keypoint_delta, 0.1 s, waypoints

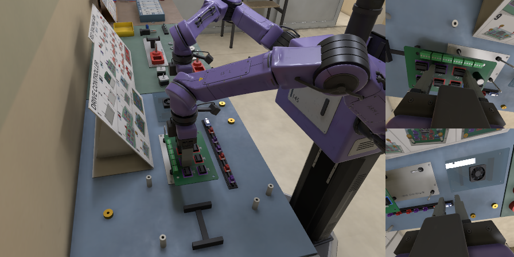R -24 555 867, -1 100 -1, -22 1 98, 25. L -9 582 590, 0 100 0, -22 0 98, 69. Base. Camera 696, 2 64 77, 100 -3 0

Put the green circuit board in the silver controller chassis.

R507510514503500503502499503 L481509587501500490496501510
